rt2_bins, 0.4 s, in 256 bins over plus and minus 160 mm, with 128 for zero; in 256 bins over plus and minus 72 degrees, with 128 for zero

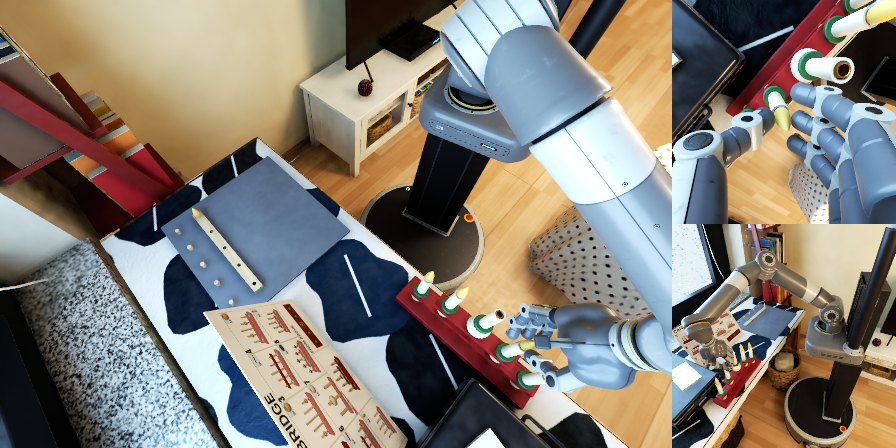R 536 325 229, -4 -20 -98, -87 -48 14, 15, tips 0 -21 176, 30 15 178, 0 17 179, -30 15 178. Base. Camera 792 99 831, -39 -30 -87, -55 83 -4

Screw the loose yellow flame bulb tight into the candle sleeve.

0 128 128 128 128 118 81 255 128 134 126 128 129 127 128 125 127 128 128 127 128 128 128
